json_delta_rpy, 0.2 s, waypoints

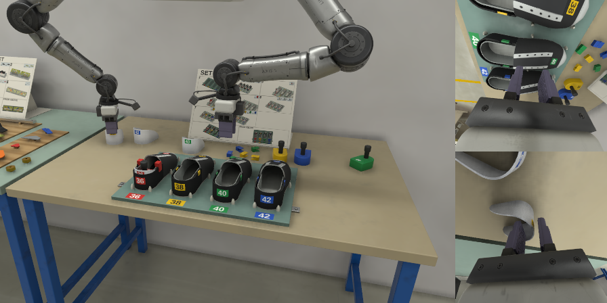R -25 -350 65, 0 0 -100, 90 43 -1, 26. L 165 160 175, 0 0 -100, -100 0 0, 30. Base. Camera 1135 397 538, -89 -22 -39, -24 97 2

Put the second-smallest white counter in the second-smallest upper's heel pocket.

{"right": {"position": {"x": 0.5, "y": 0.9, "z": 0.0}, "rotation": {"roll": -0.2, "pitch": 0.1, "yaw": 0.0}, "grip": 0.00}, "left": {"position": {"x": 0.1, "y": 0.1, "z": 0.0}, "rotation": {"roll": 0.0, "pitch": -0.1, "yaw": 0.0}}}
